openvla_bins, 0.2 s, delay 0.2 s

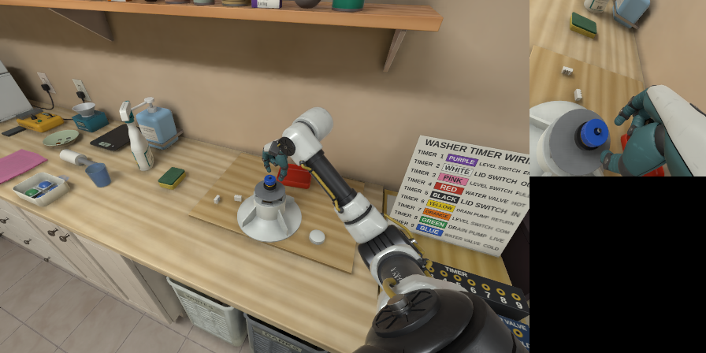R 31 -11 720, 0 76 65, -66 -49 57, 23, tips 15 20 124, 15 73 125, 6 44 74, -10 40 66, -21 39 59. Base. Head -35 40. Camera 1537, 0 -76 -65

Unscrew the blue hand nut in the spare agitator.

125 132 123 128 128 128 75 128 128 128 128 128 128 128 128 128 128 128 128 128 128 128 128 128 128 128 128
